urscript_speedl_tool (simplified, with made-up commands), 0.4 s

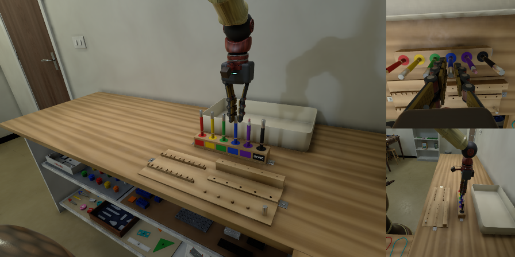R 130 292 679, 1 100 1, 85 0 -53, 15. Base. Camera 436, -3 44 90, 100 7 0

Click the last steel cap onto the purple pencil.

speedl(in_tool([-0.003, 0.001, -0.022, 0.00, 0.00, 0.00]), a=5)
rq_move(212)
set_base([0.000, 0.000, 0.000])
